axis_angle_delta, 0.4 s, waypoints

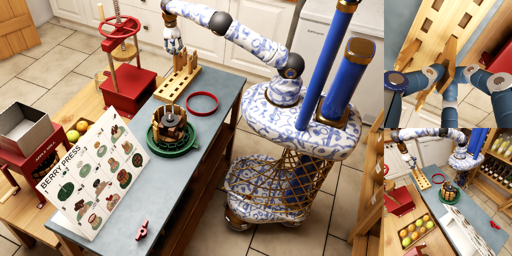R 648 -69 187, -9 -1 -100, 100 -1 -9, 6, tips 0 -12 147, 8 7 144, -7 7 144. Base. Camera -34 1184 1164, 28 -61 -74, -90 -43 1

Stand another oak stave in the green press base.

position: -5.7 6.9 4.2; rotation: -0.01 0.02 1.00 6.9; gripper: 0.0; thumb: 0.0 0.9 -0.4; index: -0.6 -0.6 -0.3; middle: 0.6 -0.6 -0.4
base: 0.0 0.0 0.0
